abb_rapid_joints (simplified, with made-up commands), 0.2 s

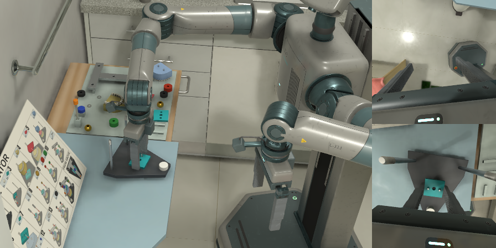R joints 94 8 -98 86 -86 83 -73, 608 56 30, 1 0 -100, -49 -87 -1, 55. L joints 18 114 1 123 120 -93 31, 355 487 254, 0 0 -100, 0 -100 0, 128. Torso joints 607. Base. Camera 757 1380 1319, -16 -74 -65, -98 19 3
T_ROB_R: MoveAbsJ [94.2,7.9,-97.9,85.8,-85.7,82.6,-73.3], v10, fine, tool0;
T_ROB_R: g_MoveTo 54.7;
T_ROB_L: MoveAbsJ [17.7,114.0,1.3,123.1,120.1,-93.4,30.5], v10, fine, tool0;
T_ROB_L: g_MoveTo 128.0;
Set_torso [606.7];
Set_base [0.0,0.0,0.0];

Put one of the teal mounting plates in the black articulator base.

T_ROB_R: MoveAbsJ [94.2,7.9,-97.9,85.6,-85.6,82.7,-73.4], v10, fine, tool0;
T_ROB_R: g_MoveTo 64.7;
Set_base [-0.1,0.1,0.0];
